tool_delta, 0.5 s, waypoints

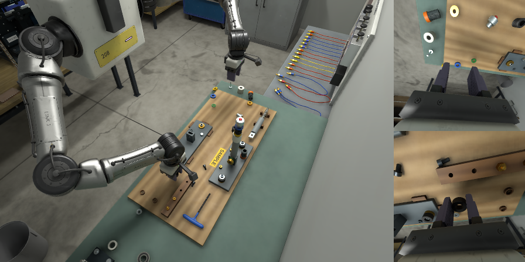R -95 802 453, 0 100 0, -52 0 -85, 28. L 164 681 904, 0 100 0, -52 0 -85, 40. Base. Camera 865, -1 77 64, 100 1 0

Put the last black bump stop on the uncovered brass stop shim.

R468307459500500500489 L500500500 B500500500
